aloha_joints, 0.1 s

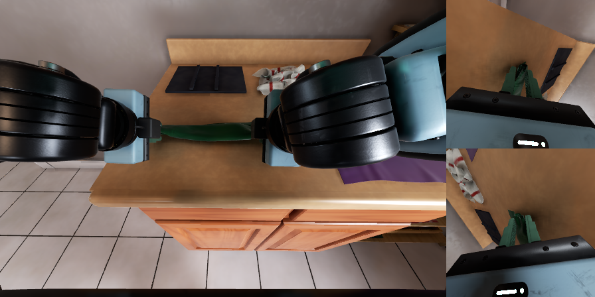R joints 152 30 -97 134 68 -90 15, 482 -94 932, 69 -2 -72, -72 2 -69, 21. L joints 152 44 -99 138 65 -86 4, 490 155 930, 70 0 -71, 71 -4 70, 21. Torso joints 261. Base. Head 0 49. Camera 236 0 1159, 66 0 -75, 0 -100 0
[2.647, 0.766, -1.722, 2.414, 1.128, -1.506, 0.075, 0.19, 2.645, 0.531, -1.689, 2.330, 1.183, -1.578, 0.269, 0.19, 0.261, 0.000, 0.000, 0.000, 0.001, 0.848]

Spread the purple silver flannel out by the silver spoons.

[2.644, 0.791, -1.652, 2.402, 1.240, -1.532, 0.019, 0.23, 2.666, 0.550, -1.645, 2.321, 1.291, -1.582, 0.232, 0.23, 0.262, 0.000, 0.000, 0.000, 0.003, 0.848]
